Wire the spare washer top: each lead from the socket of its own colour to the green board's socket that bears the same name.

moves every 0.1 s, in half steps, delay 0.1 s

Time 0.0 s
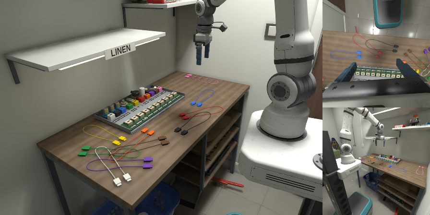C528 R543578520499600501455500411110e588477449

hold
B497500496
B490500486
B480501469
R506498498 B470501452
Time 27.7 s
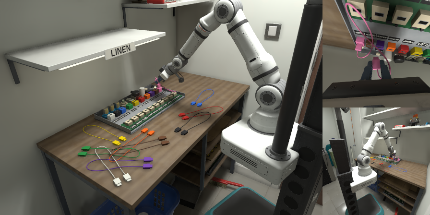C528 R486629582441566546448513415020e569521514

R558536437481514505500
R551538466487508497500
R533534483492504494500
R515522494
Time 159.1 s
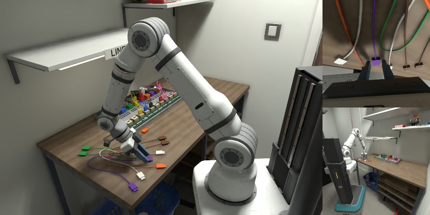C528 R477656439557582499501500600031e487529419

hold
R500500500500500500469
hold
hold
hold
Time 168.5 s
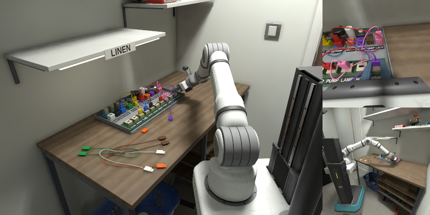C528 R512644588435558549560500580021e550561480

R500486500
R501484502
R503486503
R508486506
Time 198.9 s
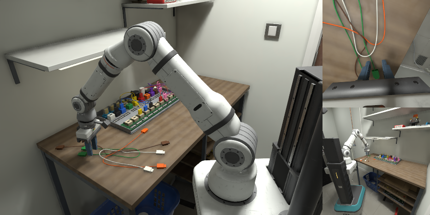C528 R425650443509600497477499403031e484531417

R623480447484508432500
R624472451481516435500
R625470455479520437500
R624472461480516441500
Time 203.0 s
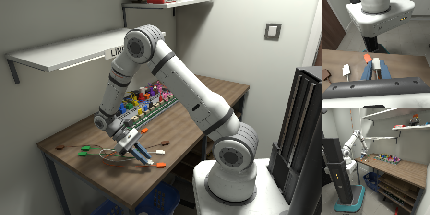C528 R479645430565567464452499412020e488531424

R511434580505538548500
R511438582508538556500
R507442581514536560500
R506444577522534560500
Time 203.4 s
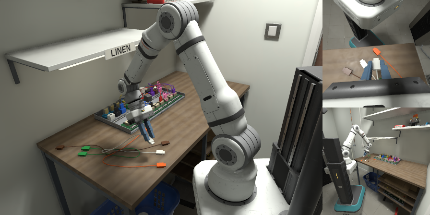C528 R481631448522587456434480428020e515516425

R506442577528532559500
R506440577535530555500
R504438580541528553500
R503430576548522549500
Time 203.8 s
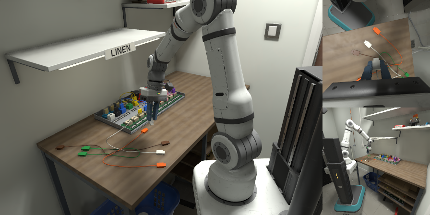C528 R482620463480595475430469436020e531508417

R498428569553514544500
R468456552553498536500
R437492544548486525500
R428522564542484512500
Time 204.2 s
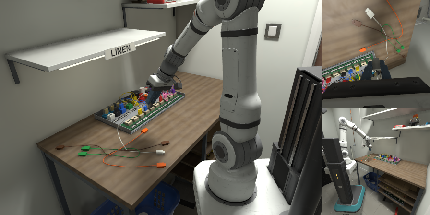C528 R477608478449585514438475426020e541504403

R435538590540490504500
R443546604535494499500
R445550606530498494500
R449558598521500492500
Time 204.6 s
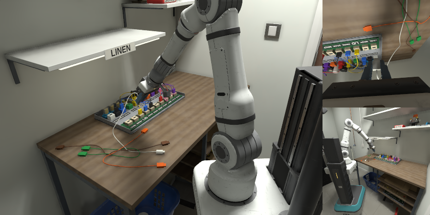C528 R464617499449579533441496419020e530509420

R457570588511502493500
R467578564500502494500
R477578539495500495500
R488564518493500496500
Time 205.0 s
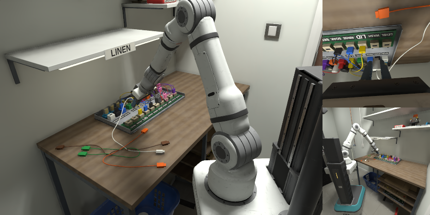C528 R458632513453581536440501420020e520519436

R495548505495500495500
R498524501
R498508499
R499502498498500501500
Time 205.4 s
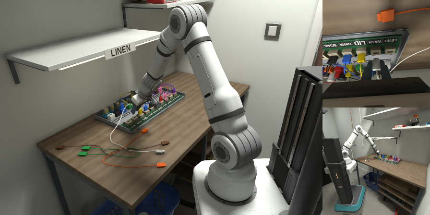C528 R457639514455582534440501420020e517522440

hold
R500500500
hold
hold
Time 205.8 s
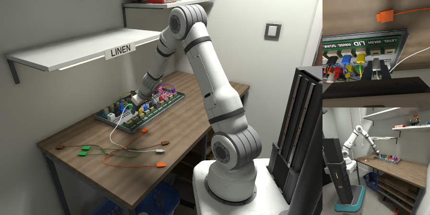C528 R457639514455583534440500420020e517523440

hold
hold
hold
hold
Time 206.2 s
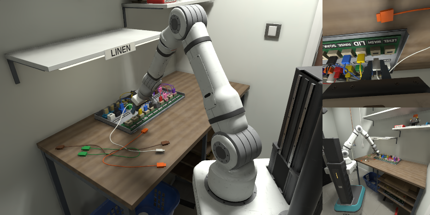C528 R457639514455583534440500420020e517523440

hold
hold
R504510499
R506518498
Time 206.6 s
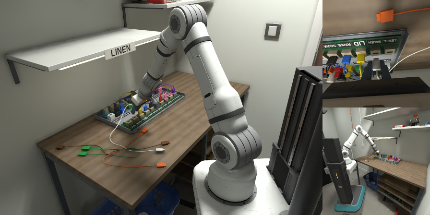C528 R457640514455583534440500420020e517523441

R504520499
R501516498501500502500
R499514498
R500514500
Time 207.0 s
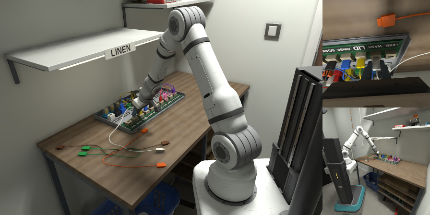C528 R458643513454582534440500420020e516524442

R500518500
R500524500
R500530500499500498500
R498534501
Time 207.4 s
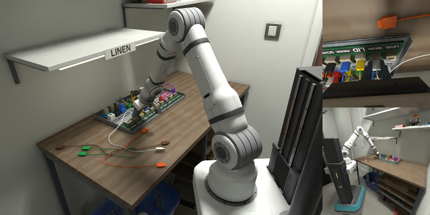C528 R458645513453581535440500420020e516525444

R498528501
R500524500
R500512500
R500500500
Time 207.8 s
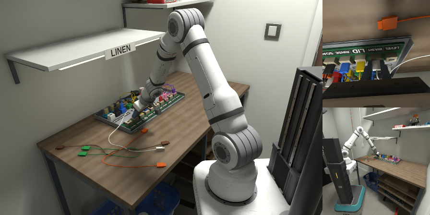C528 R458646513453581535440500420020e515526444

R500496500
hold
hold
R500496500500500500510
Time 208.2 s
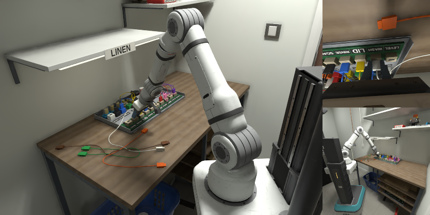C528 R458646514454582534440500420020e515525444

hold
hold
hold
hold
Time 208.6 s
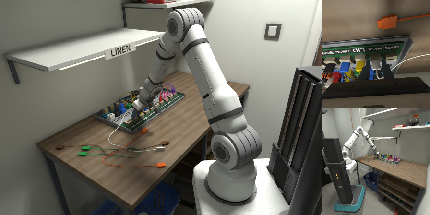C528 R458645514454582534440500420030e515525443

hold
R502498499
R507484494502500501500
R515464488
R524440481505502503500
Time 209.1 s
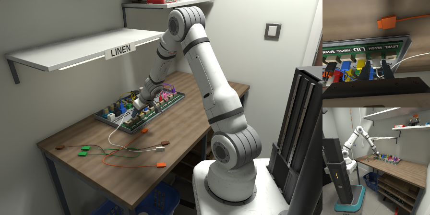C528 R459643513454582535440500420030e516524442

R525426477507502504500
R500422463510496506500
R467430447508490506500
R438460430505482503500
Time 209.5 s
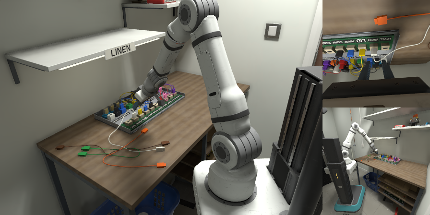C528 R459625504450577539442503418030e524514428

R424492417500478500500
R420516409495476495500
R424528408492476492500
R428538409491478490500
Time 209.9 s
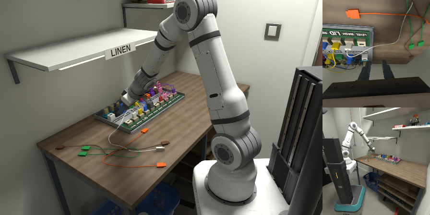C528 R442627485446580528457503410030e518513422

R431546411490478486500
R429546411490478484500
R426544416490476484500
R419536422492474486500
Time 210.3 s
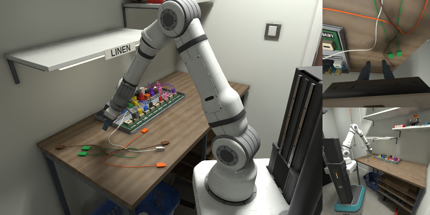C528 R429636468451586515470500404030e509516421

R416528431496476486500
R421524442500480492500
R432522456501486496500
R454522473499490498500
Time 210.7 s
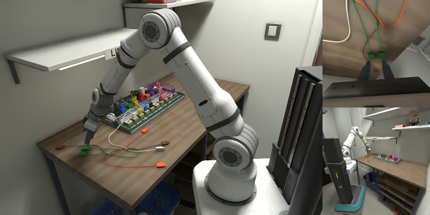C528 R411642454457590506487500401030e496523419

R471524485
R488516495500498500500
hold
R500498500
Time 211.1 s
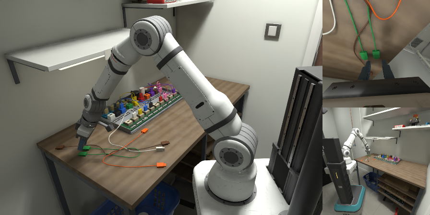C528 R406646452458591505490500401030e489528419

hold
hold
hold
R501520498
R499540498
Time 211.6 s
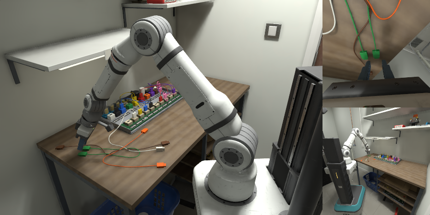C528 R406647451458590505490500401030e489528420

R499546498
R500538500
R502522499
R500508500
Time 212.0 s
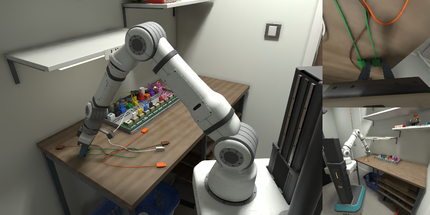C528 R406656451458591505490500401030e485532421

hold
R500498500500500500469
hold
hold
hold
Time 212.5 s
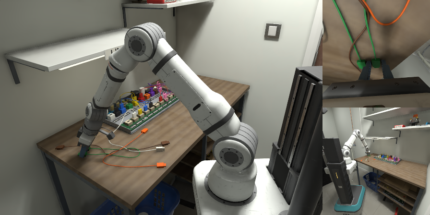C528 R406656451458591505490500401022e485532421

hold
hold
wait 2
R502486501500504500500
R507472504500508500500
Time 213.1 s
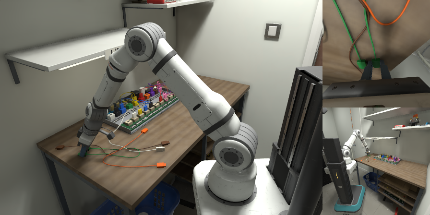C528 R406655452458591505489500401020e485532421

R513470509500516500500
R514476513500522500500
R515482517500526500500
R517486518500528500500
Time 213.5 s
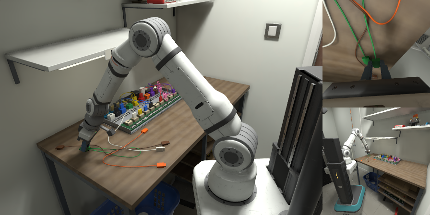C528 R409649454459591511474500403020e489528419

R515490519500528500500
R513492519500526500500
R513496519500526500500
R514496521500526500500
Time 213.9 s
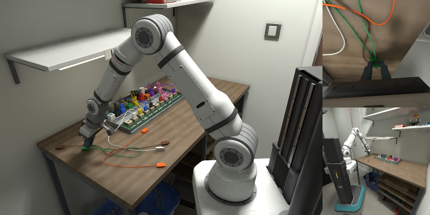C528 R412647458462590519456500410020e491526419

R514498523500526500500
R515498525500528500500
R514500529500530500500
R513500534502532499500
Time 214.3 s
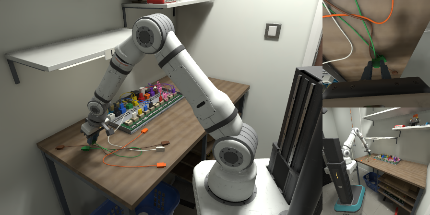C528 R415647463466590526438500421020e491526419

R516506543501536498500
R516512552500540500500
R512522553500536500500
R506532546500526500500
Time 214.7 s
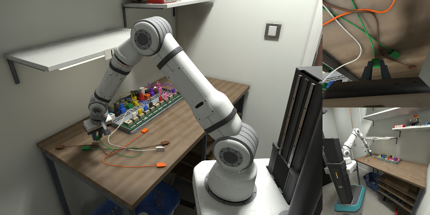C528 R418650474475591534420500440020e489530423

R502534531500514500500
R502528514500506500500
R501514504
R500504500
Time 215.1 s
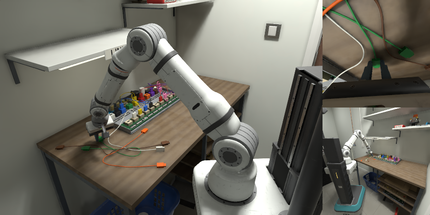C528 R418656478478591536416500446020e486534426

hold
hold
hold
hold
